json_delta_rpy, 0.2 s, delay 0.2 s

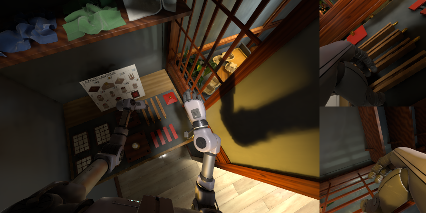R 481 -114 445, 89 -9 -45, 41 62 67, 42, tips 15 18 124, 23 75 125, 5 75 125, -11 40 66, -27 38 60. L 501 192 60, 0 0 -100, -51 86 0, 42, tips 15 -18 125, 23 -75 126, 5 -75 125, -11 -40 66, -27 -37 59. Base. Camera 215 8 949, 36 5 -93, 13 -99 0

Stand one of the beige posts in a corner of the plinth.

{"right": {"position": {"x": -10.0, "y": 28.0, "z": -0.3}, "rotation": {"roll": 7.4, "pitch": 10.1, "yaw": 9.3}}}
